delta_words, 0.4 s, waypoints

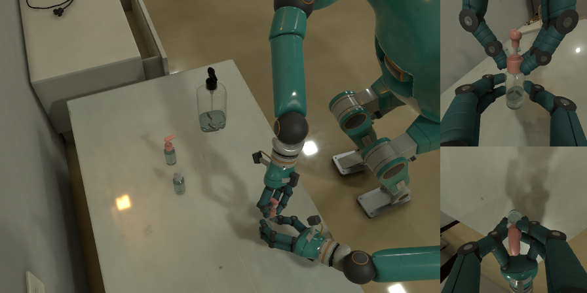R 124 911 461, -12 92 -37, 68 35 65, 12, tips 0 -16 145, 12 12 146, -12 15 146. L 122 951 443, -78 26 57, 62 38 68, 24, tips 0 23 145, 12 -19 146, -12 -18 146. Camera 1455, 0 81 58, 100 0 0

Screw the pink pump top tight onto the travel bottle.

R right 0 tipnear 1 cw 7 tipright 3 close 12t500528485i500482492m500473487 L right 0 tipaway 0 close 16t500471486i500524490m500524490
